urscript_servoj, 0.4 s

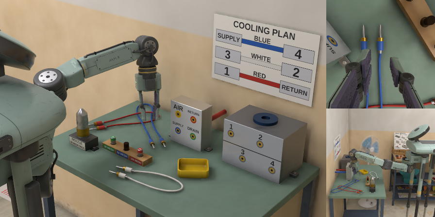R joints -42 110 86 67 -118 -103 101, 797 35 107, -13 -15 -98, -76 66 0, 30. Torso joints 581. Base. Camera -546 -1005 917, 73 54 -42, 59 -81 0
servoj([-0.7365, 1.9112, 1.5075, 1.1716, -2.0620, -1.8027, 1.7704])
rq_move(192)
set_torso([0.581])
set_base([0.000, 0.000, 0.0000])

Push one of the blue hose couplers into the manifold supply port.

servoj([-0.7774, 1.8487, 1.5383, 1.2952, -2.0306, -1.7031, 1.7185])
set_base([0.000, 0.000, 0.0001])
